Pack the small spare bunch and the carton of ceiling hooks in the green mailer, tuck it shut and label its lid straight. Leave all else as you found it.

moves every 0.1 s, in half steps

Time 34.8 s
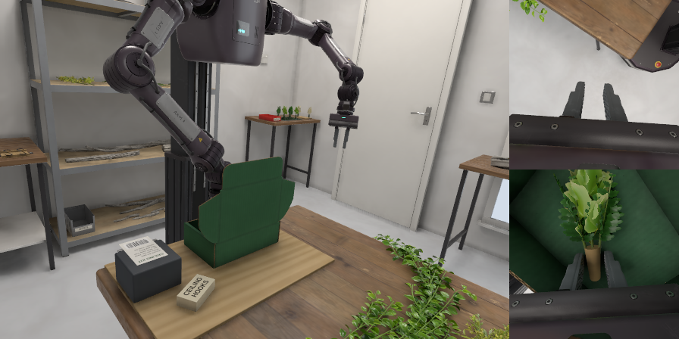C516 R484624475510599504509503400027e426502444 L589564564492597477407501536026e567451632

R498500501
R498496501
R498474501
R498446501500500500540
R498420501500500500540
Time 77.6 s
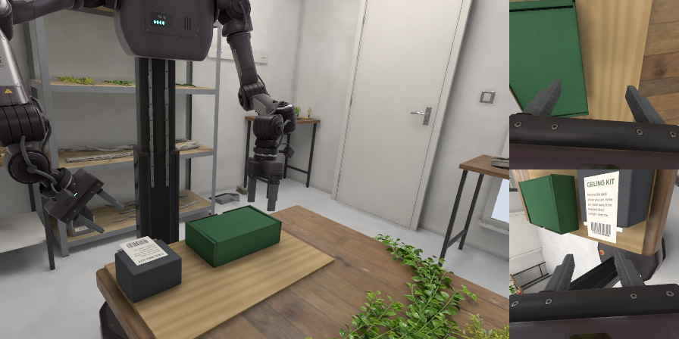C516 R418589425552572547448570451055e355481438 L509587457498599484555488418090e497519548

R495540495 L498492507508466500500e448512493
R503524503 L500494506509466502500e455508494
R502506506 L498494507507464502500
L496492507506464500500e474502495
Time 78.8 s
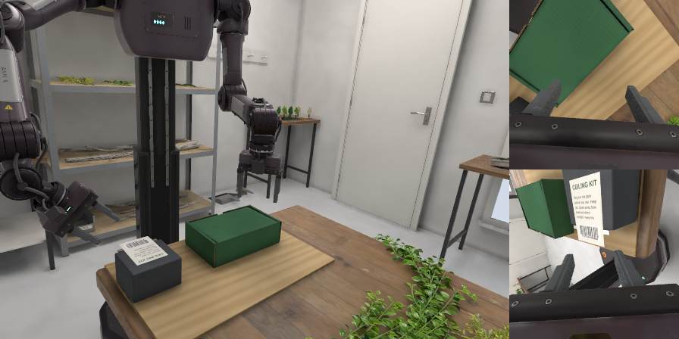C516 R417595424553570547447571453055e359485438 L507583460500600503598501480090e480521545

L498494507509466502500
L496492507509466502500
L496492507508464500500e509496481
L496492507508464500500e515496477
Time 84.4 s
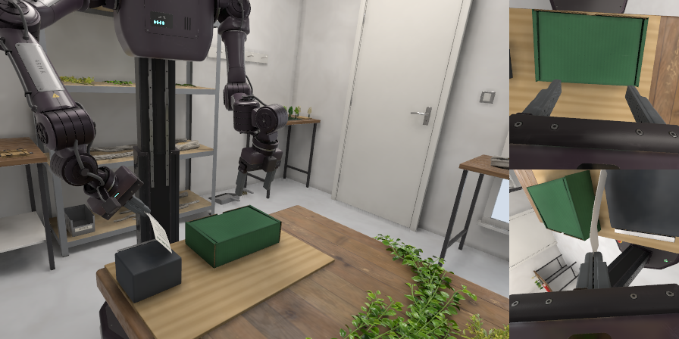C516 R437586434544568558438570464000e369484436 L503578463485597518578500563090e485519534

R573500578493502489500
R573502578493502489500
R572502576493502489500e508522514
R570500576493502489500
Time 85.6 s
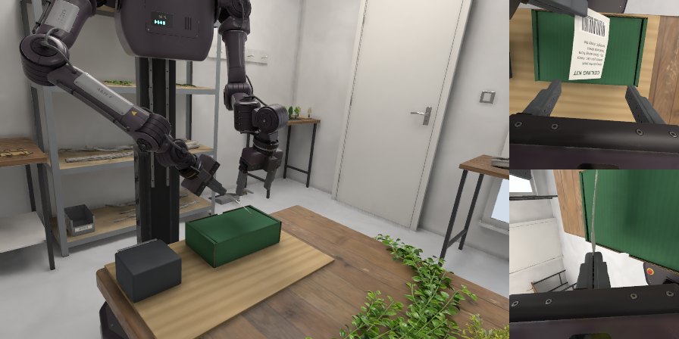C516 R482588481559565548453576456000e377500448 L503578463485597518578500563090e485519534

R498498501
hold
hold
hold
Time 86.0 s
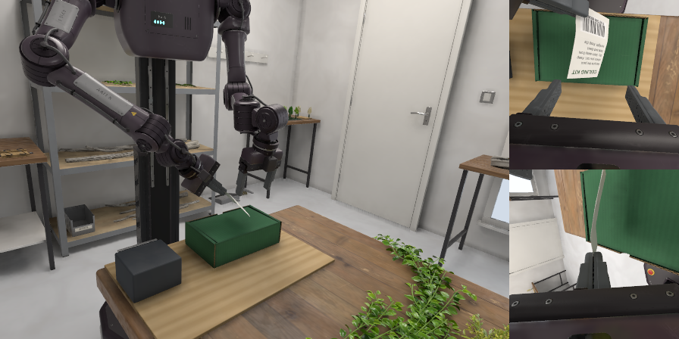C516 R481588480560564548453577456000e377500448 L503579463485597518578500563090e485519534

hold
R498500501
hold
hold
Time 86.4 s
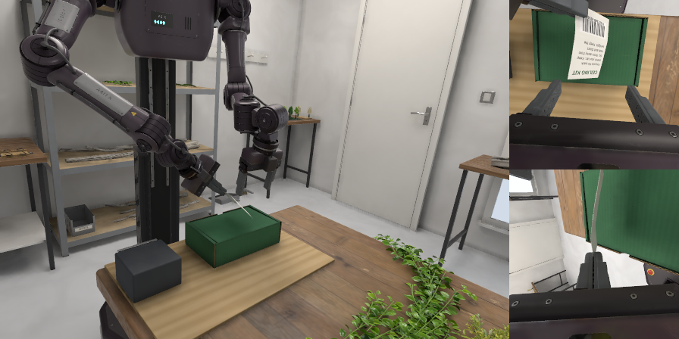C516 R481588480560564548453577456000e377500448 L503578463485597518578500563090e485519534

hold
R500514500501498502500 L495516503499504498460
R500530500 L491532506499510498460
R501536502 L491536506500514500460
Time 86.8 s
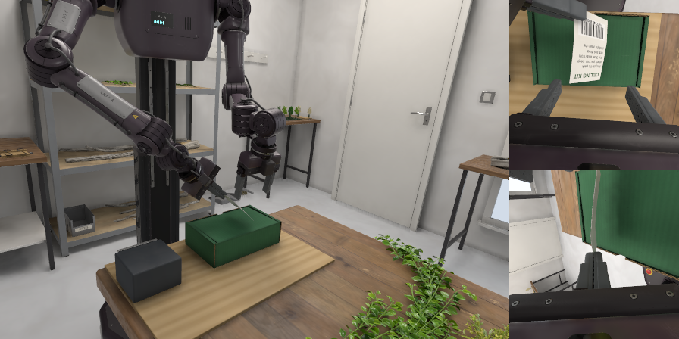C516 R481591480559564549453576456000e380501449 L502582463486597519580500560090e483519534

R499536502 L489536505500514500500
R498534499 L489538505499514498500
R495532497 L489536505498514499460
R493528496 L489536505498512499460
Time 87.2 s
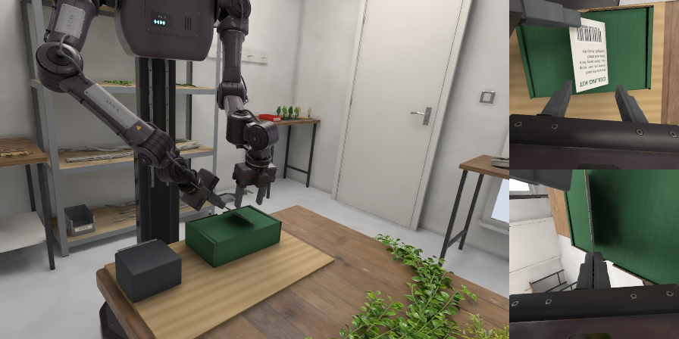C516 R481599479559564549453577456000e383504452 L500591464489597520586500551053e479519533

R490526492 L489538507499512498460
R492524494 L491536505499514498460
R495522497 L493530504499512498470
R498512499 L495516503500506500500
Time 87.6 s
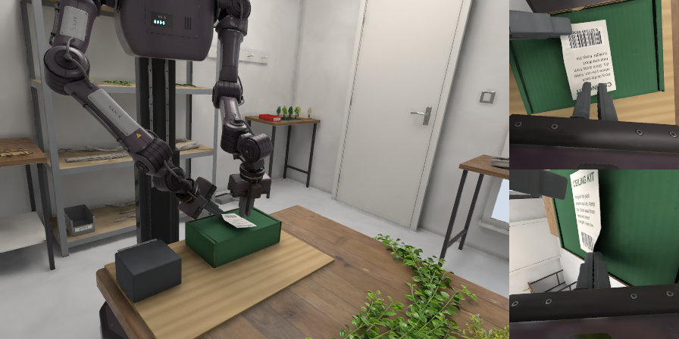C516 R480605478559564549453576456000e386505454 L498599465492597521591499542002e476519532

L499504502
hold
hold
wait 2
Le506504507
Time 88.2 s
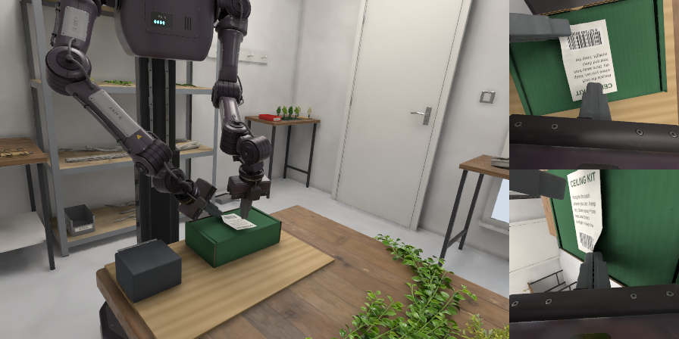C516 R480606478559564549453576456000e386505454 L498600465492597521591499541000e476518532

hold
Le507502511
L499510502
L498526507
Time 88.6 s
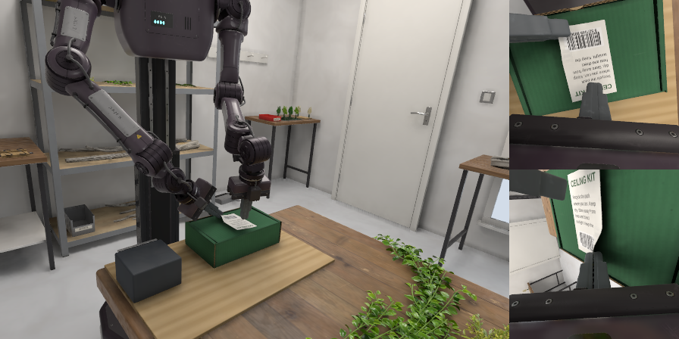C516 R480605478559565549453576456000e386505454 L498601465492597521591499541000e477519534

L497528505
L497522503501500502500
L497518503
L501514502
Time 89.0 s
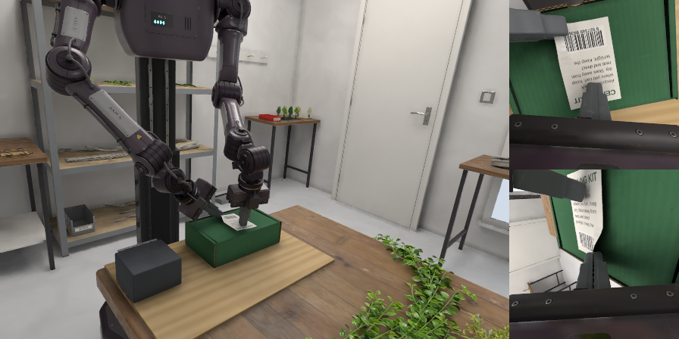C516 R480606478559564549453576456000e386505454 L497607466491597522591499541000e476518532

L501508502
hold
hold
R499498502500500500520
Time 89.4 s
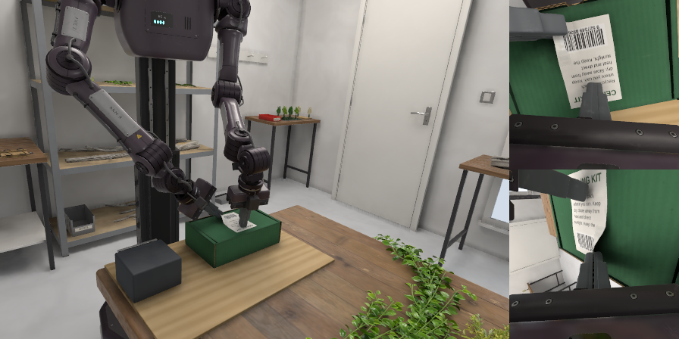C516 R480606478559565549453576456000e386505454 L497607466491597522591500541000e476518531

R499494502
hold
hold
hold
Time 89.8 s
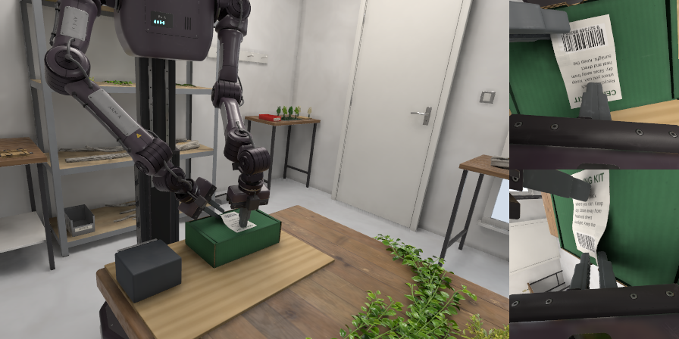C516 R480605478559564548453576456018e386505454 L497607466491597522591500541000e476518531

R496498501
R488494495
R484486488
R481482484
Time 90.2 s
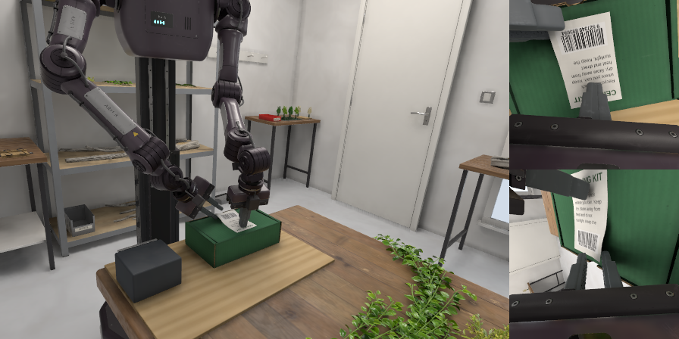C516 R478603476559565548453576456020e383504452 L498607465491597522591500541000e476518531

R479486483
R474494480
R474502480502502499500
R481510484
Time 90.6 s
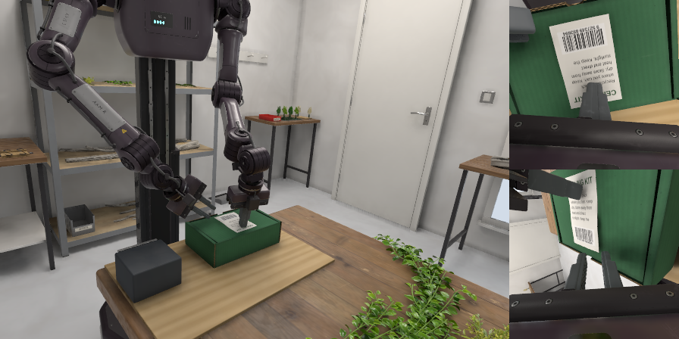C516 R472602472559564549453577457020e378503450 L498607465491597522591499541000e476518531

R489514490
R497514497
R500514500
hold
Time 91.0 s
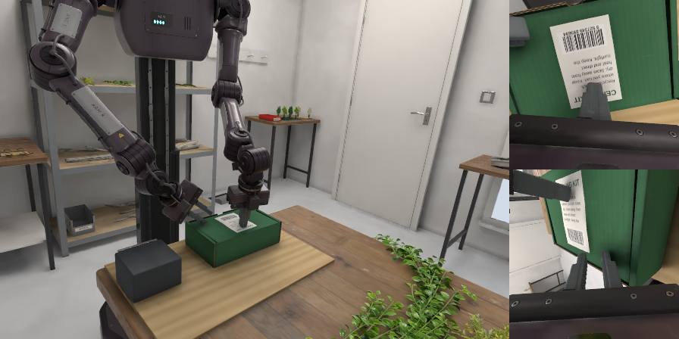C516 R471605470560564549453577457019e380504451 L498607465491597522591499541000e476518531

hold
L491506513
L482506526
L474506534
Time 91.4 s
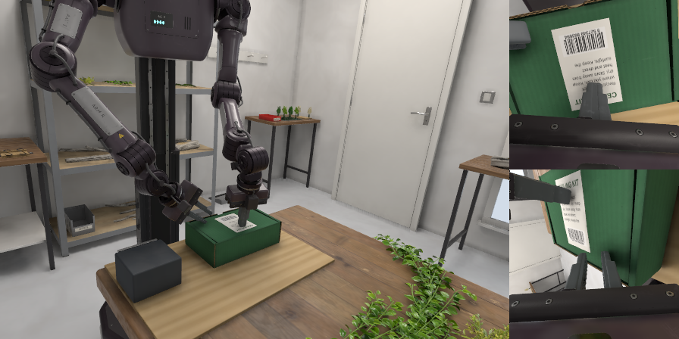C516 R471605470559564549453577457019e379504451 L496607467491597521591499542000e475519533

L473506536e481506522
Re507498496 L473506536
L473506536
L474506536
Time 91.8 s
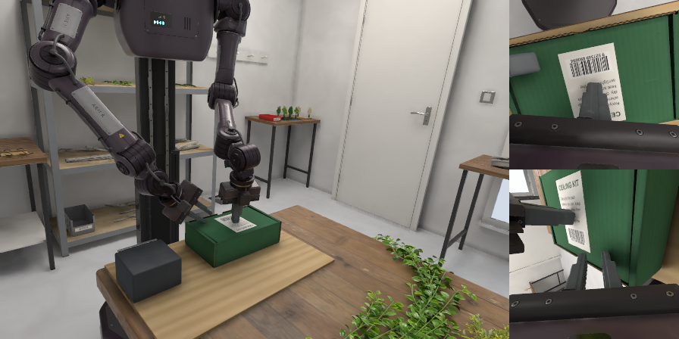C516 R471605470559564549453577457019e380503450 L491607473492598520591499542000e471521540

L476506535e483500515
L474506536
L474506534
L476506533
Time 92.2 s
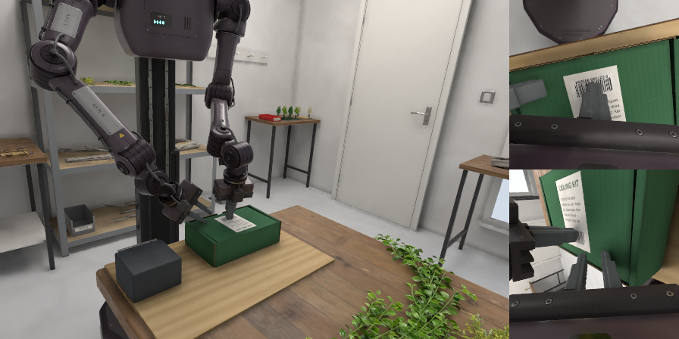C516 R471605471559564549453577457019e380503451 L486607479492598520591499542000e468521545

L478506533502500501540
L483506523502500501540
L492504515502500501540
L496504509502500501540
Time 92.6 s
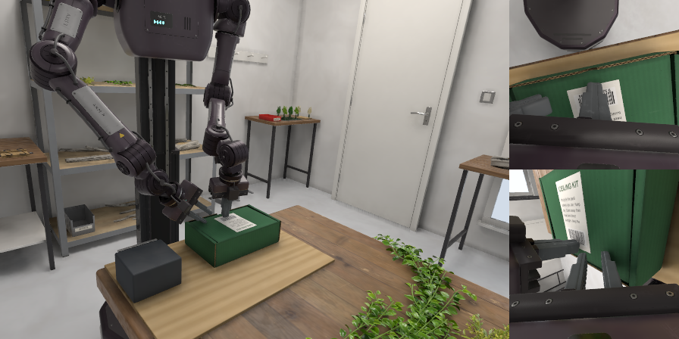C516 R471605471559564549453577457019e380503451 L483608482492597521591499542000e467522549

L500504506502500501540
L496504501501502502530
hold
hold
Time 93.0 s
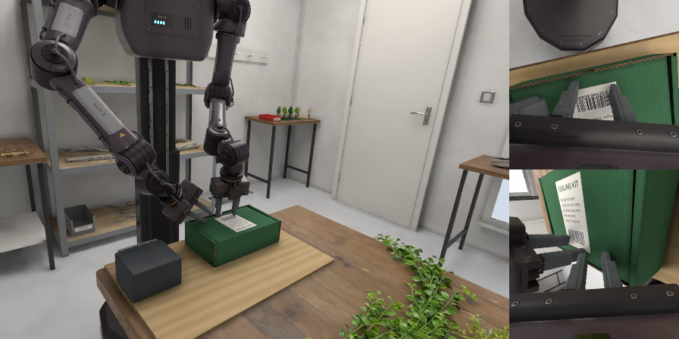C516 R471605471559564549453577457019e380503451 L484608483491597521591499542043e467522549

L498504499
L506504490
L515504479500500500500
L523504471
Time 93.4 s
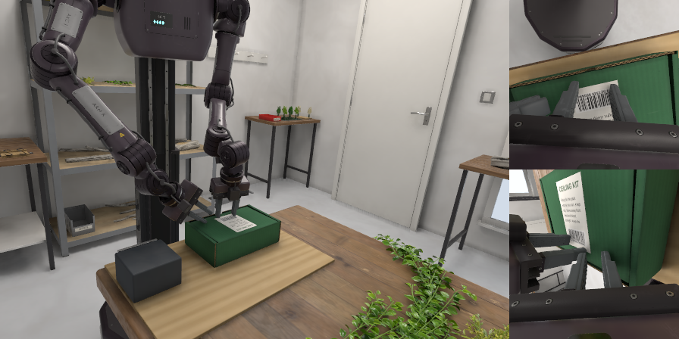C516 R471605470560564548453577457019e380503451 L484607482491597522591499541042e468521546

L527504468
L526502472
R496506509 L528502474e514496475
L528502474e517496477
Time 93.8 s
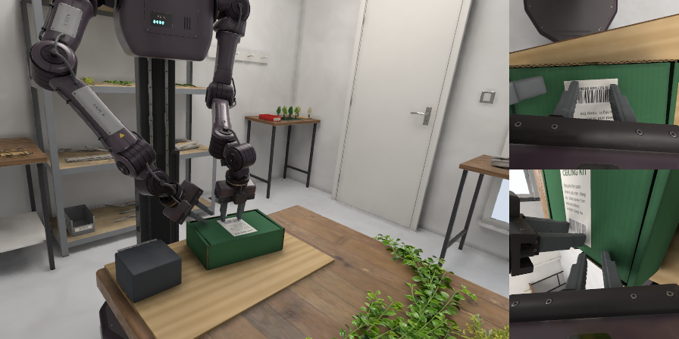C516 R472605469560564548453577457019e380503451 L489607476490597522591500541042e470521540

L528502472e516496473
L530502471e515494471
L528502472e515492471
L529502469e516492469
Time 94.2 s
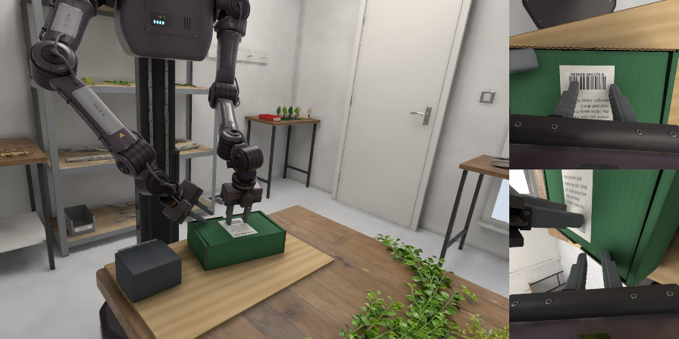C516 R471605470560564548453577457019e380503451 L493607470490597522591500541042e474520535

L528502472e516492469
L526502474e517490471
L524502475e517490473
L518502483e511492480
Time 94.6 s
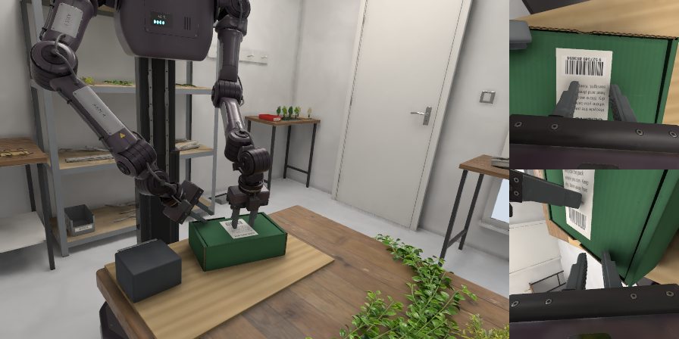C516 R472605470560564548453577457019e380503451 L498607465490597523591500541042e477518530

L512502491
hold
hold
R493482506 L504480501
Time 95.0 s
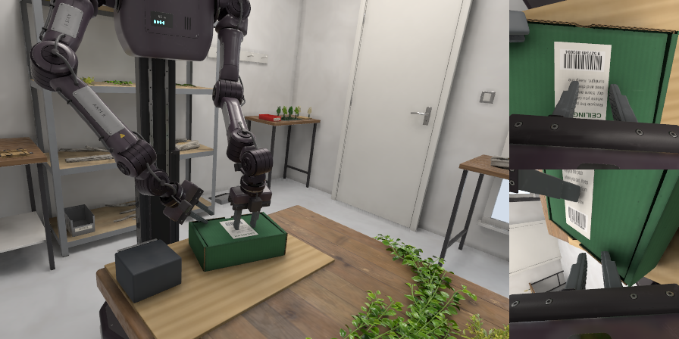C516 R472605470560564548453577457019e380503451 L499607464490597522591500541042e477517529

R491456506499500502540 L506454498499498498518
R478432512 L513430486e510496491
R457420526 L525418470e522486467
R442422532 L534418456e534480456
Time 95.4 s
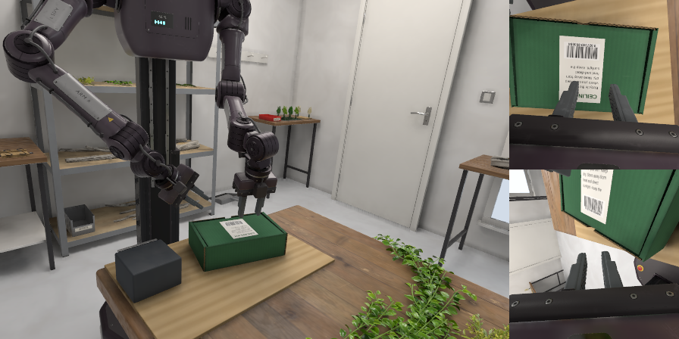C516 R466592473560565548452576456020e367498446 L502594460491597521591499542046e480517529

R439432533 L541426452e536476451
R448446529 L537440461e532476456
R463460523 L528456472
R479480516 L515478486
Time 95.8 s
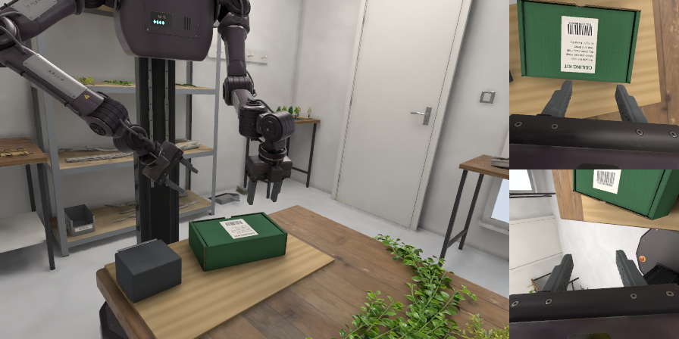C516 R455579478560565548452576456059e351491445 L510580451491597522591499542060e487513521

hold
hold
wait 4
R501500502
hold
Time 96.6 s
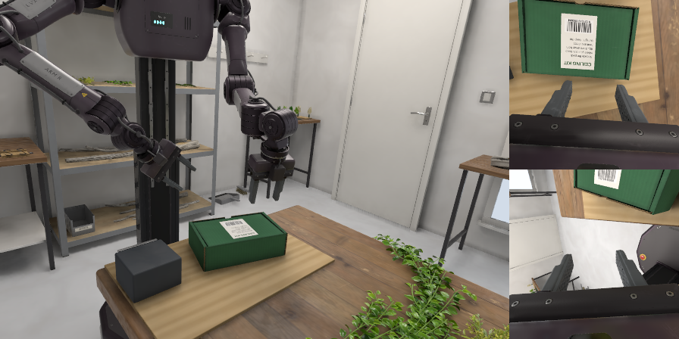C516 R454579479560564548452576456059e350490446 L511580450491597522591499542060e487513520

hold
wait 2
Le499502504
R506504498500502500461 L497504505498502499480
R520518490500506500500 L488522509496506499500
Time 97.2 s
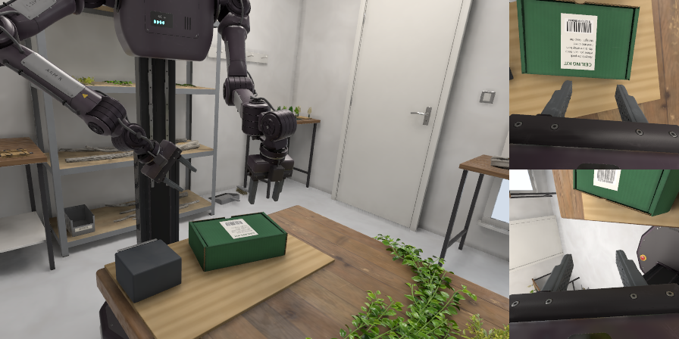C516 R455580478560564547452576457059e351491446 L510581450492597521591499540060e486514522

R537534482500512500500 L478538510493508498500
R551548474500520500500 L472550512491510498500e470506504
R558556468500524500500 L470556510491512496500e470508510
R559560465500524500500 L468558513491514496500e475512521
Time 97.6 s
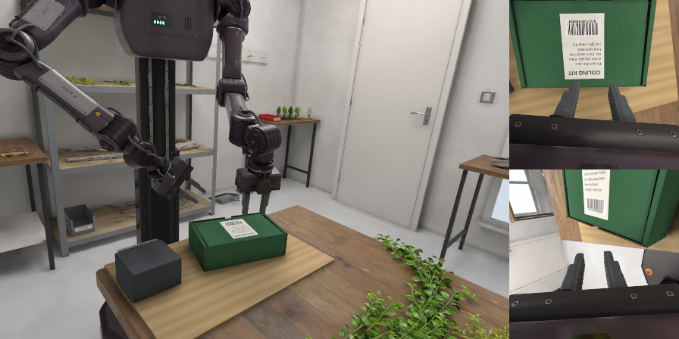C516 R466591472567564538446577465020e359498449 L503593452495599516595499533040e481516525

R554556469498520501500 L470556512491512496500e479510522
R540548479498516501500 L476550511493508498500e487506514
R522542488500510500500 L484544509496506499500e495502505
R509534495 L493536504e501498498
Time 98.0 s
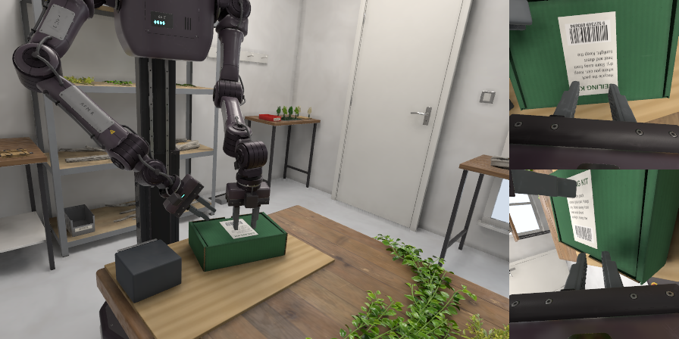C516 R474602467570564532443577471020e369505453 L499604454498599512596499527040e477518529

R502526499 L499528502498502501500e506496492
R499522502 L501518502e506496490
R499514502 L498512507e503498495
R499510502 L492506517e494502508
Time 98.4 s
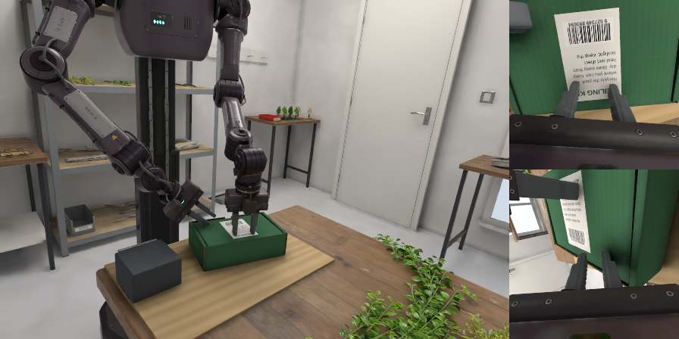C516 R474605467571563532444577471019e372506455 L498607454498599510597499526040e478517528

L487506528e484508519
L487506535e483510523
L485506537e486508525
L486506539e485506523
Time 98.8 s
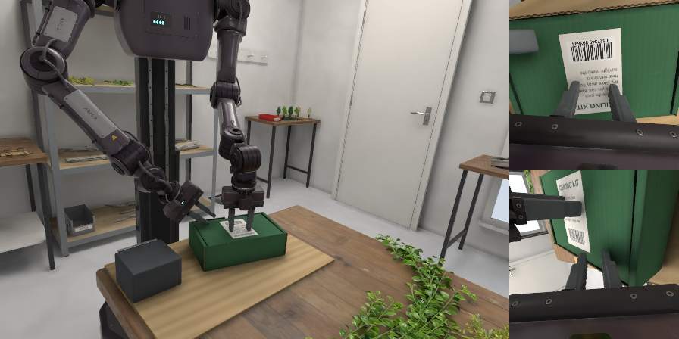C516 R474605467571563532444577471019e372506455 L495607460498600509597499526040e474519534

L486506539e485504521
L485506537e487504520
L485506537e487504520
L488506539e486504518
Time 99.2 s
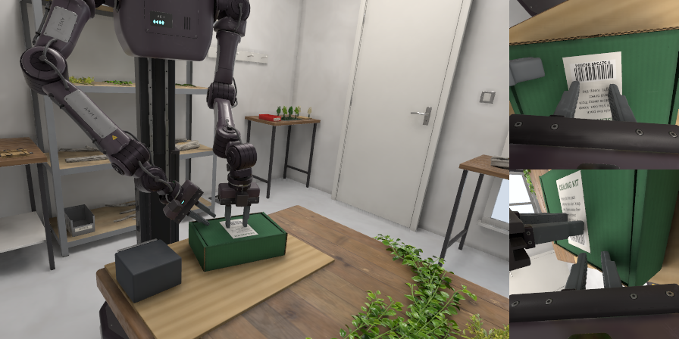C516 R474605467571563532444577471019e373506455 L493608465498600509597499526040e471521540

L486506539
L486506539
L485506537
L487506537
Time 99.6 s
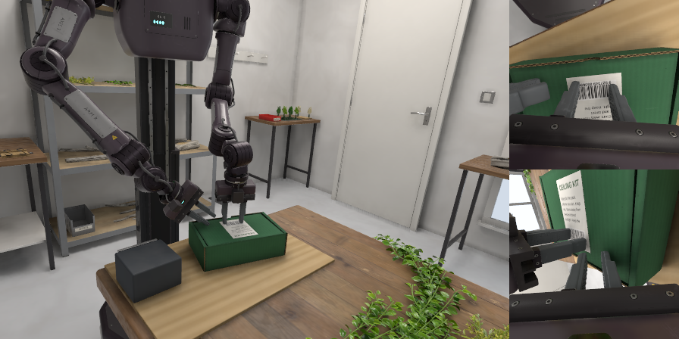C516 R474605467570563532444577471019e372506455 L489608472498600510597499526040e468521545

L488506532
L494504522
L497504513
hold
hold
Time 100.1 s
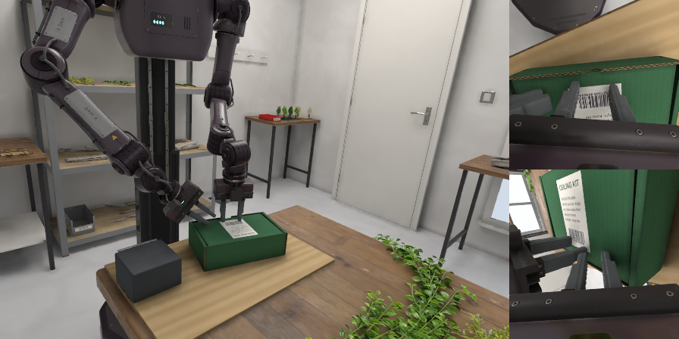C516 R474605467571563532444577471019e373506455 L488608475498599510597500526040e467522549

R500486500 L502482506
R497460503499502502540 L503456503502498499520
R484432517498500501540e449472479 L509430481
R466420534e432464479 L515418465
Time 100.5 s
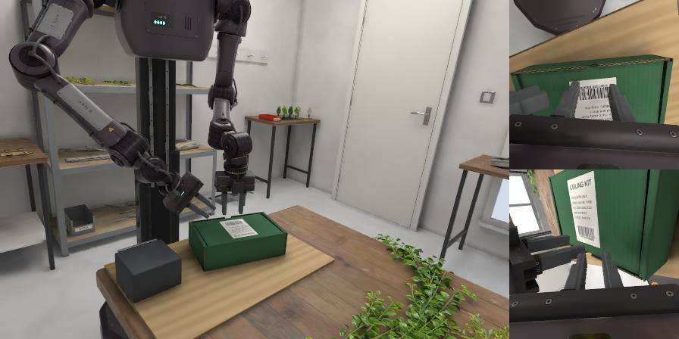C516 R473597468570564531443576470020e366503452 L490599474498599511596499527040e471522550

R452422544e425466489 L522418451
R447430550e427468497 L526426443
R456446543e442472501 L524440450
R468462534e461478502 L518458466
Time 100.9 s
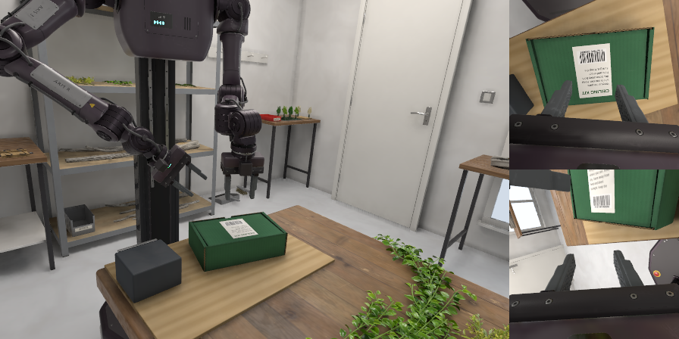C516 R462582477570565531443576470059e350496451 L495583462498599511596499527060e480521542

R484478519 L510478483
hold
hold
hold
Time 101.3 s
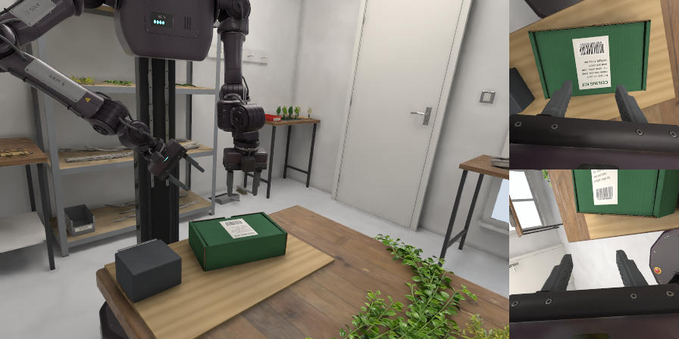C516 R460579480570564531443576470060e347494451 L496580460498599511596499527060e482520539

hold
hold
hold
hold
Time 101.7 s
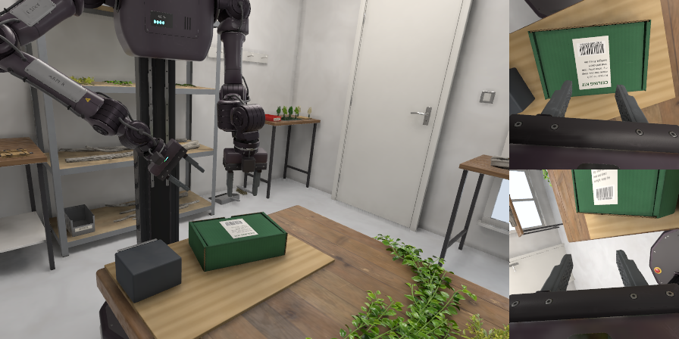C516 R460579479570564531443577470060e347494451 L496581460498599511596499527060e482520539

hold
hold
hold
hold
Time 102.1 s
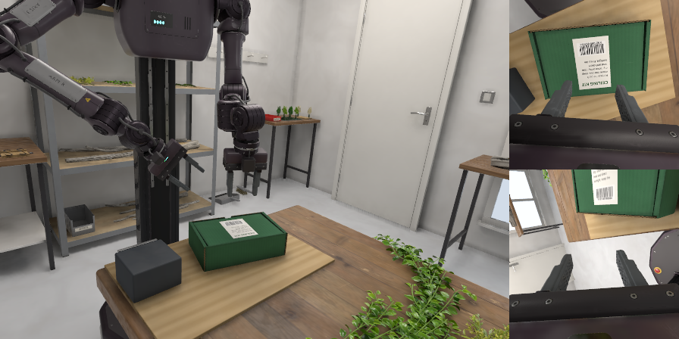C516 R460579479570564531443577470060e347494451 L496581460498599511596499527060e482520539

done
